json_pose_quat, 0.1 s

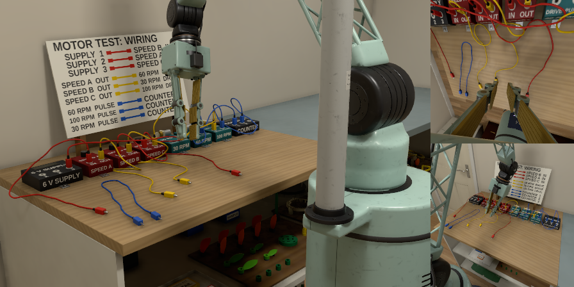R 547 58 127, -30 27 -92, -13 -96 -24, 30. Camera -522 988 489, 69 -67 -27, -70 -71 -2
{"arm": {"position": [0.547, 0.058, 0.127], "rotation": [0.130, -0.978, 0.045, 0.158], "gripper": 0.030}}

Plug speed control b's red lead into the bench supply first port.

{"arm": {"position": [0.525, 0.025, 0.110], "rotation": [0.103, -0.962, 0.050, 0.247]}}
